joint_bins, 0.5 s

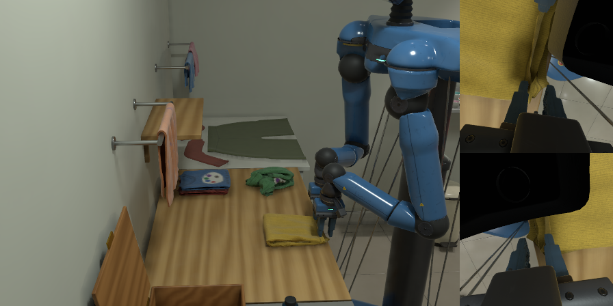R joints -51 -23 131 -1 -104 -36, 221 -46 35, 5 5 -100, 100 -5 5, 25. L joints -44 -25 133 0 -104 -49, 232 68 36, 5 -5 -100, -100 4 -5, 25. Torso joints 677. Base. Camera 663 1422 901, -7 -92 -38, -100 8 -1

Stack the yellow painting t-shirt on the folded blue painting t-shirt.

116 127 147 118 115 136 68 118 126 148 120 118 135 67 128 128 128 128
